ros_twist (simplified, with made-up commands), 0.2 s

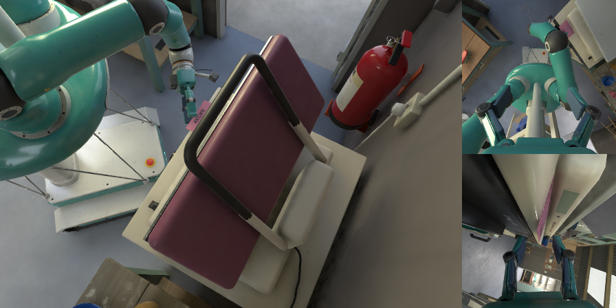R 417 -183 5, -11 -97 -20, 22 -22 95, 50. L 304 -4 547, 0 0 -100, 0 -100 0, 96. Camera 390 -637 827, 12 35 -93, 96 -28 2

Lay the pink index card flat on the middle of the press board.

right_twist: {linear: {x: 0.001, y: -0.002, z: -0.003}, angular: {x: 0.00, y: 0.00, z: 0.00}}
right_gripper: {position: 0.010}
left_twist: {linear: {x: 0.000, y: 0.000, z: 0.000}, angular: {x: 0.00, y: 0.00, z: 0.00}}
left_gripper: {position: 0.096}
